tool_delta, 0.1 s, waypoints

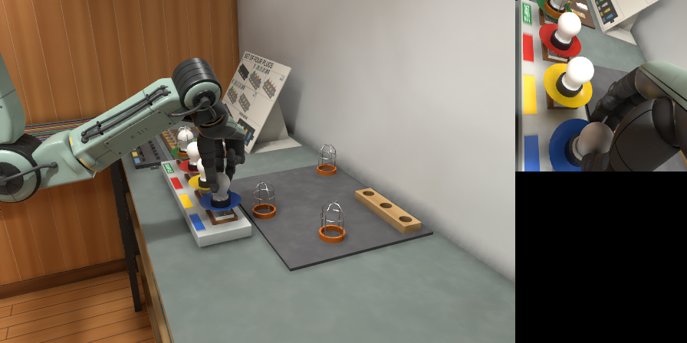R -93 386 867, -1 100 0, 27 0 96, 38, tips 19 28 148, 31 84 150, 8 84 150, -14 48 76. Base. Camera 512, -1 39 92, 100 3 0

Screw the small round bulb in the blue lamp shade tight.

R501501501500500569485t502511498i499494499m500494498r500501495 B500500500
